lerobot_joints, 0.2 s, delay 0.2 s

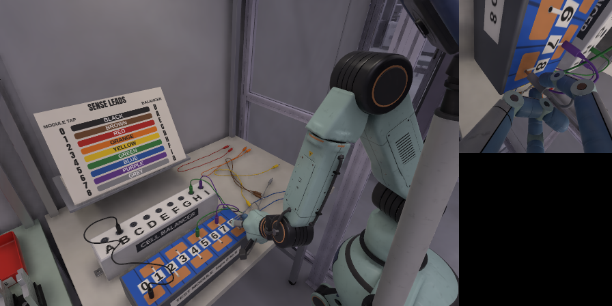R joints -62 25 139 -95 53 162, 309 251 121, 73 -15 -67, 65 -15 75, 21, tips 0 28 101, 12 7 146, -11 6 145. Torso joints 279. Base. Camera -48 664 742, 60 -59 -54, -68 -73 3
{"j1.pos": -62.4, "j2.pos": 24.7, "j3.pos": 138.6, "j4.pos": -94.9, "j5.pos": 52.6, "j6.pos": 162.2, "grip.pos": 14, "thumb_x.pos": 0.0, "thumb_y.pos": 28.0, "thumb_z.pos": 100.9, "index_x.pos": 12.2, "index_y.pos": 6.7, "index_z.pos": 145.7, "middle_x.pos": -11.3, "middle_y.pos": 6.2, "middle_z.pos": 144.6, "t1.pos": 279.0, "forward.pos": 0.0, "left.pos": 0.0, "turn_left.pos": 0.0}

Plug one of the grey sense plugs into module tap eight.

{"j1.pos": -62.1, "j2.pos": 25.8, "j3.pos": 138.6, "j4.pos": -96.0, "j5.pos": 52.5, "j6.pos": 163.4, "grip.pos": 4, "thumb_x.pos": 0.0, "thumb_y.pos": 28.1, "thumb_z.pos": 100.8, "index_x.pos": 2.9, "index_y.pos": 5.6, "index_z.pos": 141.8, "middle_x.pos": -2.3, "middle_y.pos": 3.9, "middle_z.pos": 139.9, "t1.pos": 278.9, "forward.pos": 0.0, "left.pos": 0.0, "turn_left.pos": 0.0}
